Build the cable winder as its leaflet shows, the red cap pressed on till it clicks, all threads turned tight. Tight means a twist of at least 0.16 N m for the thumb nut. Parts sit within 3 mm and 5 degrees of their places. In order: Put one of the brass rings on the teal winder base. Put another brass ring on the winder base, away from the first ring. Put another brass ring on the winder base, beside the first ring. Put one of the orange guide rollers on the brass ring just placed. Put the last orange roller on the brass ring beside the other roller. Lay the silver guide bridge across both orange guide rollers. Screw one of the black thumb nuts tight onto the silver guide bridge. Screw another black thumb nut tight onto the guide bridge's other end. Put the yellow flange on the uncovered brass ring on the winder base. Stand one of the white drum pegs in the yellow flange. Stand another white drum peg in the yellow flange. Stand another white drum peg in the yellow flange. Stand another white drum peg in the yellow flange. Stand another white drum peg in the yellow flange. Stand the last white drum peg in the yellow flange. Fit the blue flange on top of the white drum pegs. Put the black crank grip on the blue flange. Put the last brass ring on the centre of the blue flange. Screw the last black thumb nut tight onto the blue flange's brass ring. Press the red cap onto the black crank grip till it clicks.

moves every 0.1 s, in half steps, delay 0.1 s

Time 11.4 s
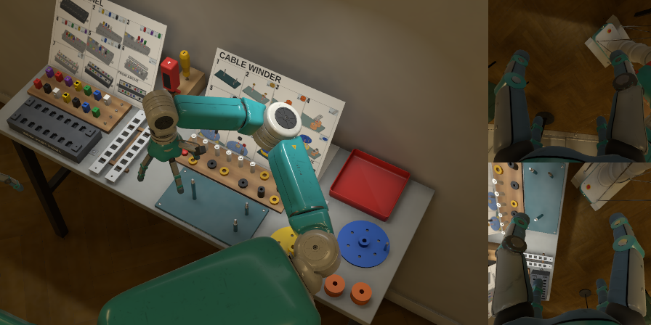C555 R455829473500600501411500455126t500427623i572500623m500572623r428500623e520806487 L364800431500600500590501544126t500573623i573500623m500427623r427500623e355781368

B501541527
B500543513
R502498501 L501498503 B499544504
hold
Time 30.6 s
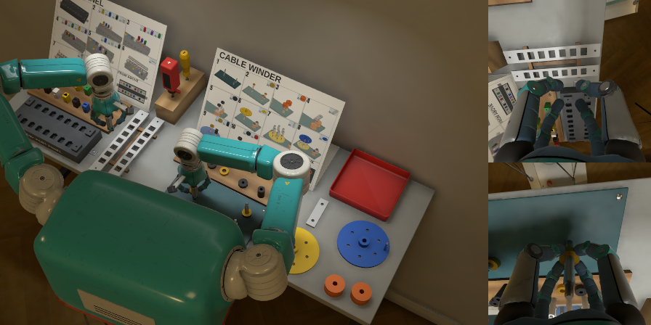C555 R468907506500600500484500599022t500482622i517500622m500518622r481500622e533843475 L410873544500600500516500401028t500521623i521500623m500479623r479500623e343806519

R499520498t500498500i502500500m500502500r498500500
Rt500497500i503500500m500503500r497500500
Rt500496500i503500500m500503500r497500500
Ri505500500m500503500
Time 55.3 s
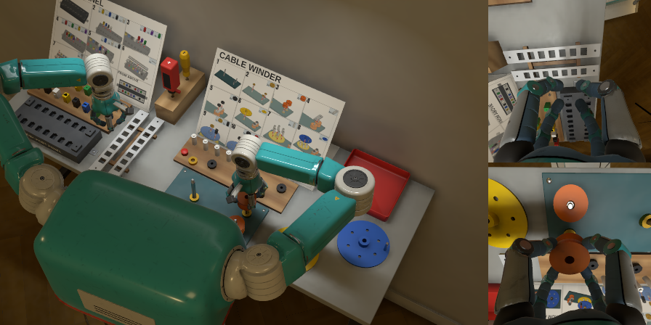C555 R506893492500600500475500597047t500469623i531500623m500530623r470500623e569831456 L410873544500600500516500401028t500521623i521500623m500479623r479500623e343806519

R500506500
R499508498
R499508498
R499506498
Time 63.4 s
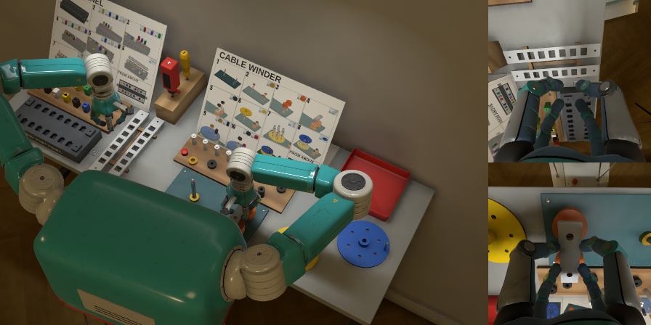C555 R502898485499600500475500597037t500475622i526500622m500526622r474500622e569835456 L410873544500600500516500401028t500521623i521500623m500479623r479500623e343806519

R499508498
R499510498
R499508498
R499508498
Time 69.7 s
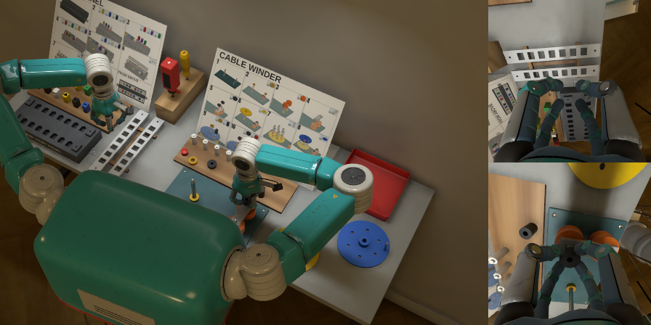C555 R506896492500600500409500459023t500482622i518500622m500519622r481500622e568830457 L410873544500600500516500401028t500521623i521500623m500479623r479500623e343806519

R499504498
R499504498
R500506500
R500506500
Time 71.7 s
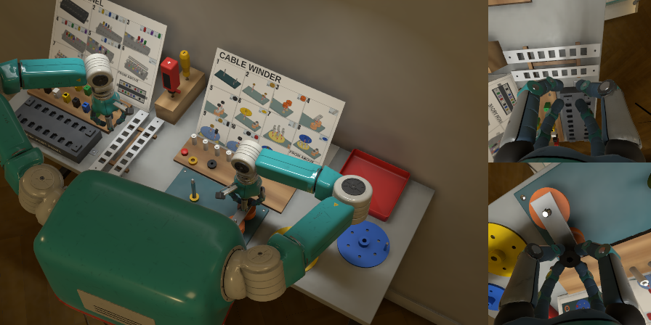C555 R506899492500600499540501592023t500482623i518500622m500519622r481500622e569840455 L410873544500600500516500401028t500521623i521500623m500479623r479500623e343806519

R502498499501612497500
R502498499501612497500t500510495i486499494r514499494
R502498499500610500500t500508496i489499495m500489495r511499495
R502498499500610500500t500503499i496500499m500496499r504500499
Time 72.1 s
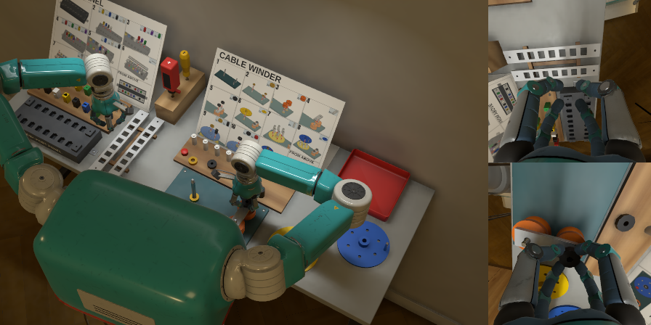C555 R506899492499600500595501532023t500482623i518500622m500519622r481500622e568843454 L410873544500600500516500401028t500521623i521500623m500479623r479500623e343806519

R502498499501602497500t500499500i501500500m500501500r499500500e499512498
R502498499501564497500t500498500i502500500m500502500r498500500
R501498497499522498500t500497500i503500500m500503500r497500500
R501498497500504500500t500496500i504500500m500504500r496500500
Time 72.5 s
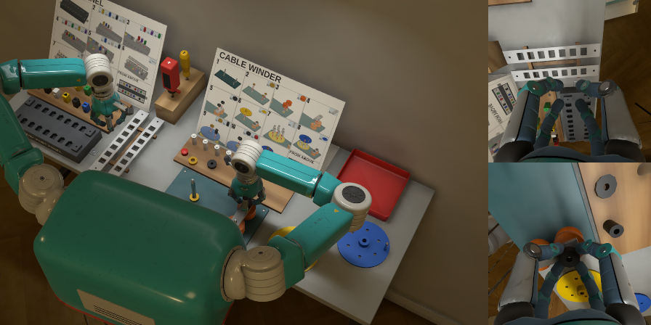C555 R506899492500600500599500484028t500479623i521500623m500521622r479500622e568845454 L410873544500600500516500401028t500521623i521500623m500479623r479500623e343806519

Ri504500500m500503500r497500500
Rr499500500
R499498498500472500500t500498500m500502500r499500500
R499498498500426500500i502500500r499500500
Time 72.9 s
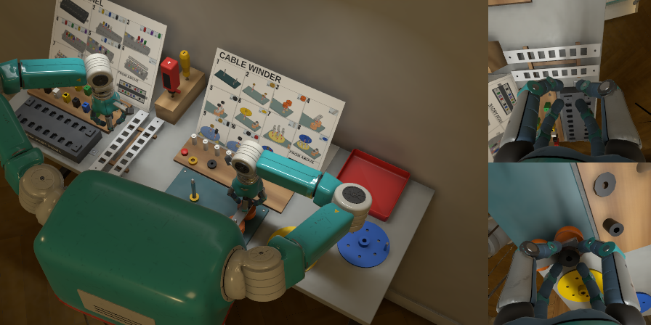C555 R506899492500600500600500491034t500476623i524500623m500524623r476500623e568845454 L410873544500600500516500401028t500521623i521500623m500479623r479500623e343806519

R499498498498394501500t500498500r498500500
R499498498499382503500
R500496500501380502500m500501500e502478504
R500496500500380500500
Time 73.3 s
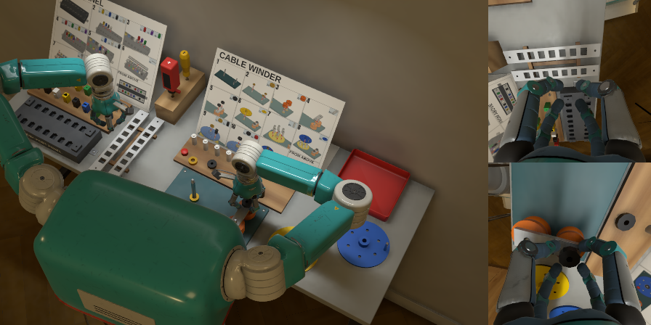C555 R507899492500600500573500568037t500474623i526500623m500525623r475500623e569841455 L410873544500600500516500401028t500521623i521500623m500479623r479500623e343806519

R499496498498382501500
R499498498499384503500
R499498498501382502500
R499498498500380500500
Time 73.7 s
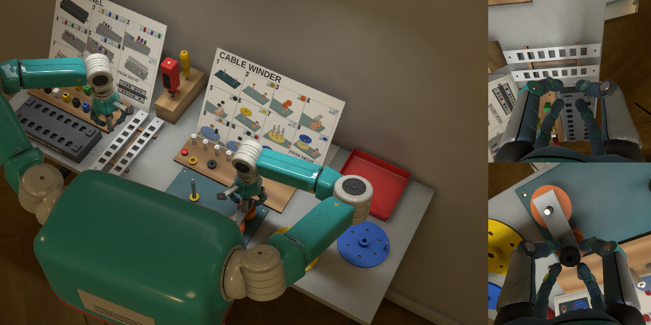C555 R507899492500600500494500600038t500474623i526500623m500526623r474500623e569838455 L410873544500600500516500401028t500521623i521500623m500479623r479500623e343806519

R499496498500380500500e498482505
R499496498499380503500
R499498498499380503500
R500498500500384500500
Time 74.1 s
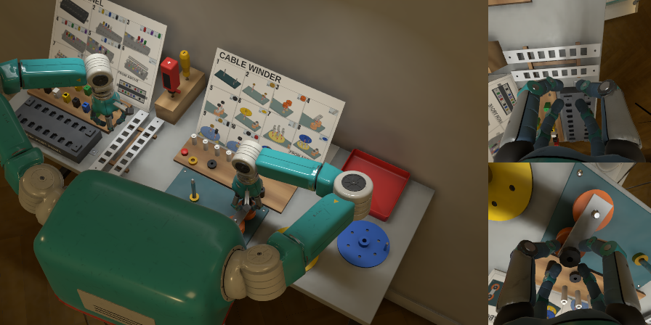C555 R506899492499600500418500557038t500474623i526500623m500526623r474500623e569835456 L410873544500600500516500401028t500521623i521500623m500479623r479500623e343806519

R500498500500382500500e498480505
R499498498500380500500
R499496498501382502500
R499496498501382502500
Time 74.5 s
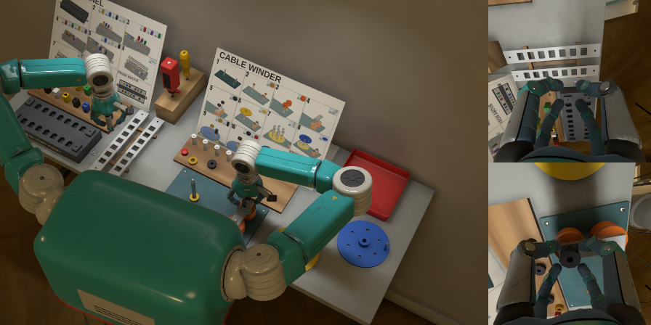C555 R506899492500600500404500472038t500474623i526500623m500526623r474500623e568831457 L410873544500600500516500401028t500521623i521500623m500479623r479500623e343806519

R499498498500382500500
R499498498500380500500
R499496498498382501500
R500496500498382501500
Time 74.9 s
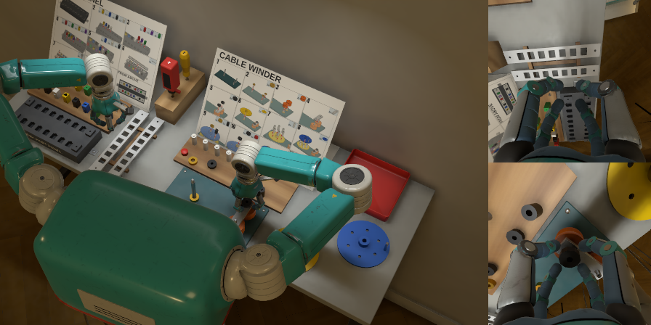C555 R506899492500600500461500408038t500474623i526500623m500526623r474500623e568829457 L410873544500600500516500401028t500521623i521500623m500479623r479500623e343806519

R499498498501382502500e496484505
R499498498501382502500
R499496498501382502500t500505500i496500500m500496500r504500500
R499498498500384500500
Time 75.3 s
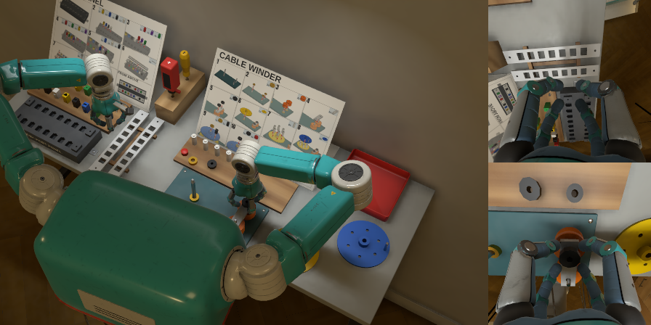C555 R506899492500600500547500412037t500475623i525500623m500525623r475500623e568827458 L410873544500600500516500401028t500521623i521500623m500479623r479500623e343807519

R501498497500408500500
R500496500500456500500t500505500i496500500m500496500r504500500
R500496500500488500500i496500500m500496500r504500500
Ri496500500m500496500
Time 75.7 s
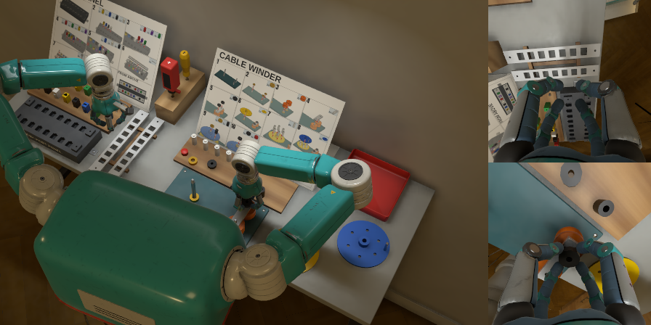C555 R506899492500600500579500439027t500480623i521500623m500521623r479500623e567826458 L410873544500600500516500401028t500521623i521500623m500479623r479500623e343807519

Rt500502499i498500499m500498499r502500499
R499498498500528500500t500505497i494500497m500493497r507500497
R499498498500574500500t500507497i492500496m500492496r509500496
R499498498500606500500t500507497i491500496m500491496r509500496
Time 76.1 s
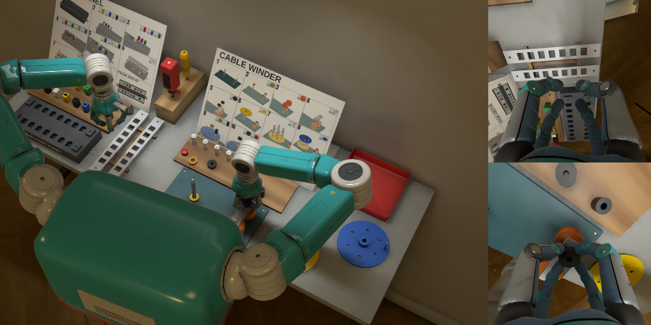C555 R506899492500600500561500421024t500482623i518500622m500519622r481500622e568827458 L410873544500600500516500401028t500521623i521500623m500479623r479500623e343807519

R501498497502618499500i492500497
R501498497501620497500e500502500
R499496498499618498500t500507497
R499496498500618500500
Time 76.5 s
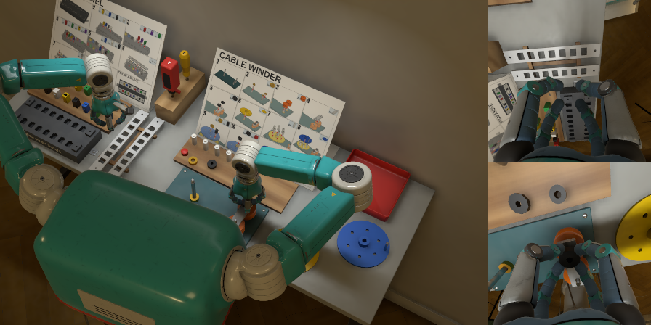C555 R506899492500600500477500403023t500482623i518500622m500519622r481500622e568828458 L410873544500600500516500401028t500521623i521500623m500479623r479500623e343806519

R499498498502618499500
R499498498499618498500
R499496498499620498500
R500498500502618499500
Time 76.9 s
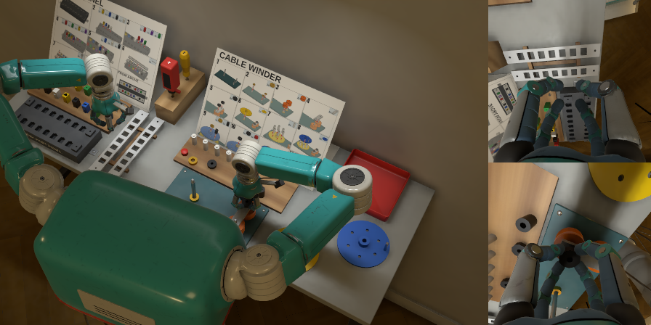C555 R506899492500600499410500457023t500482623i518500622m500519622r481500622e568831457 L410873544500600500516500401028t500521623i521500623m500479623r479500623e343807519

R500498500502616499500
R500496500500618500500e501508497
R500498500499620498500
R500498500499620498500
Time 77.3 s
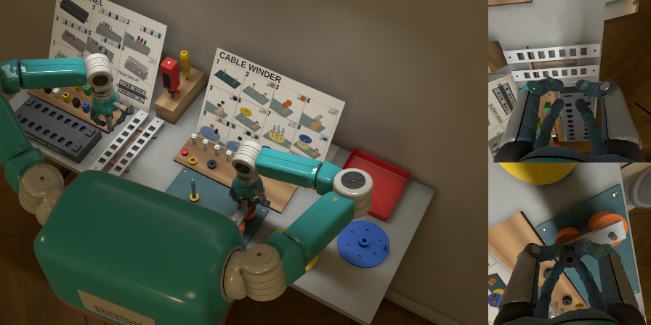C555 R506899492500600500409500542023t500482623i518500622m500519622r481500622e569834456 L410873544500600500516500401028t500521623i521500623m500479623r479500623e343806519

R500496500502620499500t500508497i489500496m500489496r510500496
R502498499502620499500t500507497i491500496m500491497r509500497
R502498499499618498500t500508496i489500495m500490496r510500496
R502498499499618498500t500509495i488500494m500488494r511500495e499510498
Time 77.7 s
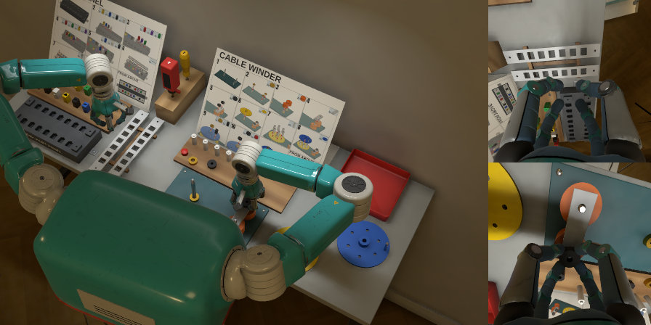C555 R506899492500600500475500597023t500482623i518500622m500519622r482500622e569837456 L410873544500600500516500401028t500521623i521500623m500479623r479500623e343806519

R502498499501618497500t500510496i487500494m500487494r512500495
R502498499501618497500
R502498499500620500500
R502498499500618500500
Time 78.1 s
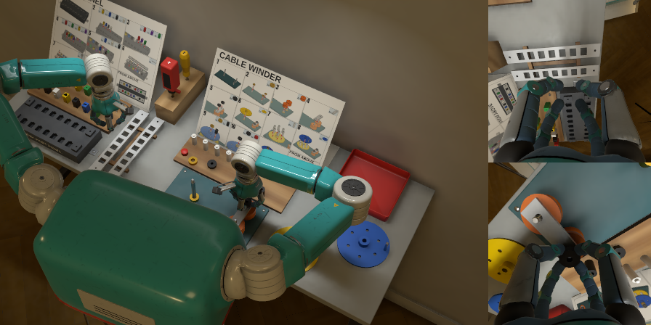C555 R506899492500600500560500580023t500482623i518500622m500518622r482500622e569841455 L410873544500600500516500401028t500521623i521500623m500479623r479500623e343806519

R502498499501618497500i488500494m500489495e499514498
R501498497501620497500t500505498i494500498m500494498r506500498
R501498497501620497500t500500499i500500501m500499500r501500500
R502498499500592500500t500498500i502500500m500501500r499500500
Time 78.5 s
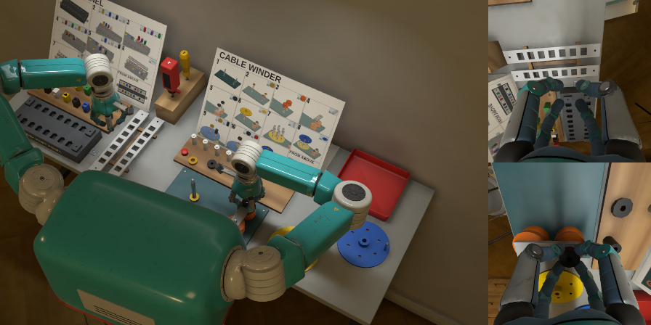C555 R506899492500600500600500503024t500481623i519500623m500519622r481500623e568845454 L410873544500600500516500401028t500521623i521500623m500479623r479500623e343806519

R501498497500544500500t500497500i503500500m500503500r497500500
Rt500497500i504500499m500504499r496500499
Rt500495500i505500500m500506500r494500500
Rr496500500
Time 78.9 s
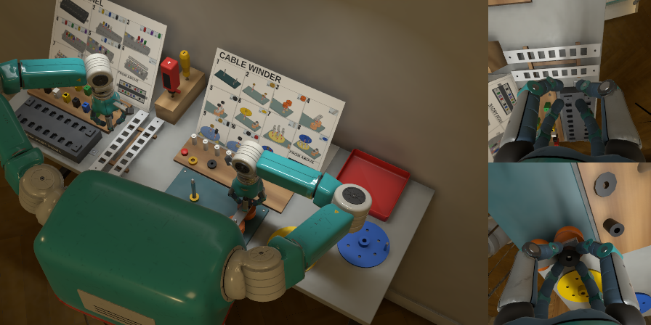C555 R507899492500600500599500484031t500477623i522500622m500522622r477500622e568846454 L410873544500600500516500401028t500521623i521500623m500479623r479500623e343806519

R499498498500494500500r497500501
R499498498500454500500m500502501
R500498500500408500500e499478507
R500496500501386502500i501500501
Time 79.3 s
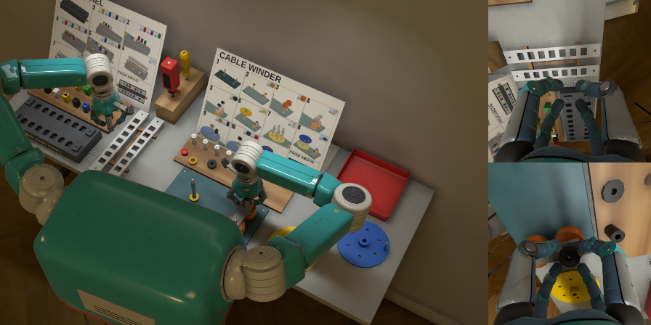C555 R507899492500600500598500518038t500474623i525500623m500526623r475500623e568844454 L410873544500600500516500401028t500521623i521500623m500479623r479500623e343806519

R499496498499384503500
R499498498498384501500i501500500
R499498498500382500500
R499498498501380502500
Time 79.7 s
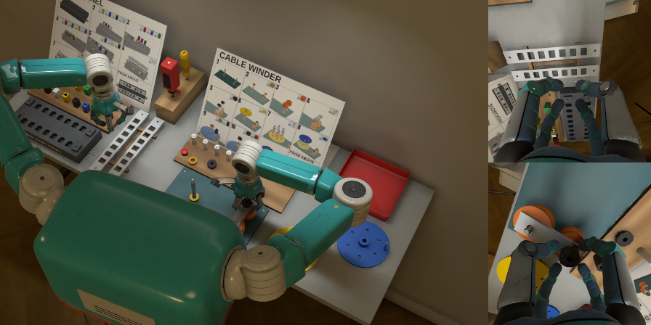C555 R506899492500600500548500588038t500474623i526500623m500526623r474500623e569840455 L410873544500600500516500401028t500521623i521500623m500479623r479500623e343806519

R499498498499382503500
R500496500498382501500e500480504
R500496500500382500500
R499496498501382502500
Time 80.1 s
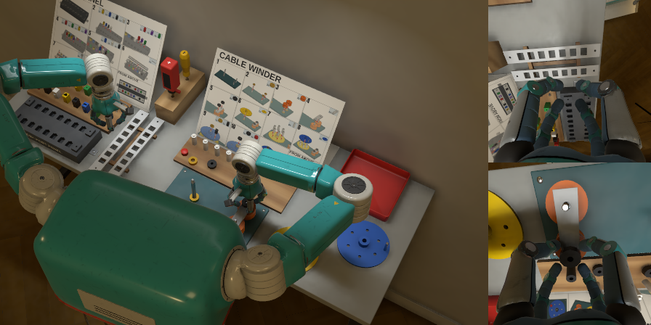C555 R506899493500600500462500593038t500474623i526500623m500526623r474500623e569836456 L410873544500600500516500401028t500521623i521500623m500479623r479500623e343806519

R499498498501382502500
R499498498500380500500
R499498498500382500500e498482505
R499498498498382501500
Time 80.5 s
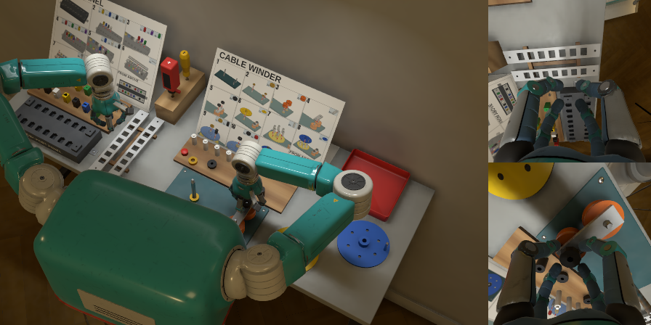C555 R506899492500600500404500529038t500474623i526500623m500526623r474500623e568833457 L410873544500600500516500401028t500521623i521500623m500479623r479500623e343806519

R500496500498382501500
R499496498501382502500
R499496498501382502500
R499498498500382500500
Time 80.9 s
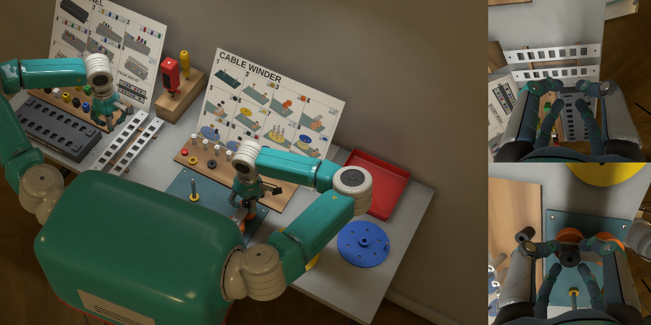C555 R506899492500600500417500445038t500474623i526500623m500526623r474500623e568831457 L410873544500600500516500401028t500521623i521500623m500479623r479500623e343806519

R499498498500380500500e497486504
R499498498499382503500
R500496500499382503500
R499498498500380500500
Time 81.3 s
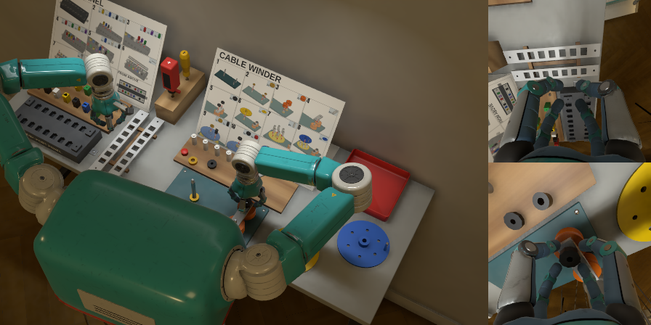C555 R506899492500600499491499400038t500474623i526500623m500526623r474500623e568829458 L410873544500600500516500401028t500521623i521500623m500479623r479500623e343806519

R499498498500382500500t500504500i497500500m500497500r504500500
R499496498501382502500t500505500i496500500m500495500r505500500e498488501
R502496499501388502500t500505500i496500500r505500500
R502498499500424500500t500505500i496500500m500495500r505500500
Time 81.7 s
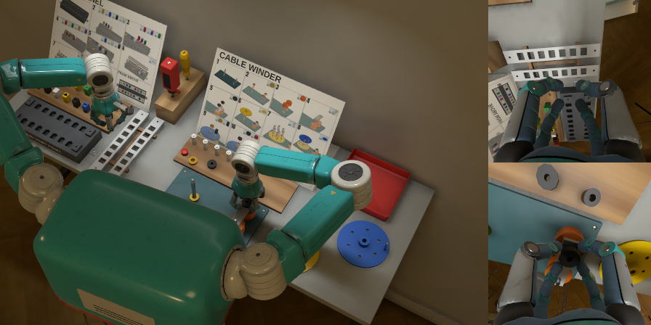C555 R507899492500600500571500429030t500479623i523500623m500522623r478500623e568826458 L410872544500600500516500401028t500521623i521500623m500479623r479500623e343806520

R499500498500472500500i496500500m500495500r504500500
Rt500501500i498500500m500498500r501500500
Rt500504498i496500498m500495498r506500497
R499496498500506500500t500507496i492500496m500490495r511500495
